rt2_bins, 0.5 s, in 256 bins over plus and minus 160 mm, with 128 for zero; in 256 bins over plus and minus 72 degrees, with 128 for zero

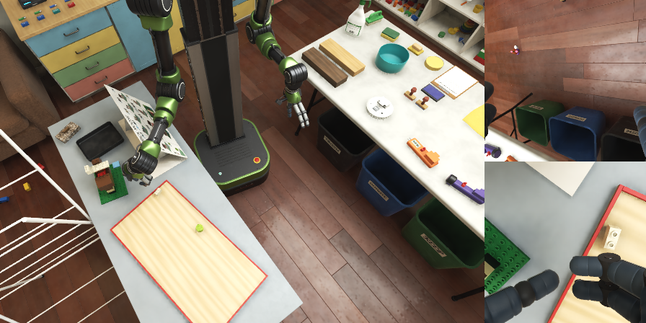R 366 -521 891, -6 -9 -99, 59 80 -11, 9, tips 0 -14 130, 12 12 130, -12 13 131. L 370 235 953, 55 3 -84, -83 -4 -55, 126, tips 0 75 145, 12 -74 147, -12 -73 147. Base. Camera 1073 -267 2107, -45 14 -88, 37 93 -3

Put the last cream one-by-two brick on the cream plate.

0 144 153 99 128 128 119 236 128 128 128 128 128 128 128 128 128 128 128 128 128 128 128 0 128 128 128 128 128 128 128 128 128 128 128 128
